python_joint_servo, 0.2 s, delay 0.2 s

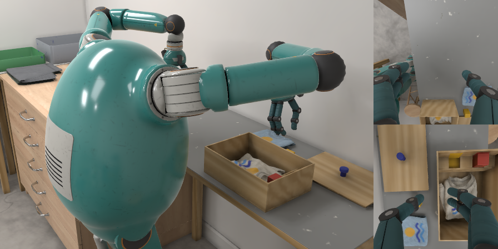R joints 94 55 -79 103 90 -98 -113, 448 -195 166, 2 -26 -96, -100 -1 -1, 46, tips 0 -32 145, 12 31 147, -12 31 147. L joints 80 84 -61 129 -79 89 59, 340 263 197, 0 1 -100, 100 -8 0, 105, tips 0 62 146, 12 -60 147, -12 -61 147. Torso joints 487. Base. Camera -504 -937 677, 55 73 -40, 80 -60 1
right.servo_j([1.636, 0.956, -1.378, 1.796, 1.568, -1.702, -1.978])
right.gripper.move(0.046)
right.move_thumb(0.000, -0.032, 0.145)
right.move_index(0.012, 0.031, 0.147)
right.move_middle(-0.012, 0.031, 0.147)
left.servo_j([1.397, 1.468, -1.072, 2.249, -1.380, 1.560, 1.030])
left.gripper.move(0.105)
left.move_thumb(0.000, 0.062, 0.146)
left.move_index(0.012, -0.060, 0.147)
left.move_middle(-0.012, -0.061, 0.147)
torso.move(0.487)
base.move(0.000, 0.000, 0.000)

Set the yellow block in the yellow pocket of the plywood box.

right.servo_j([1.652, 0.776, -1.388, 1.517, 1.536, -1.701, -2.079])
left.gripper.move(0.106)
left.move_index(0.012, -0.061, 0.147)
left.move_middle(-0.012, -0.060, 0.147)
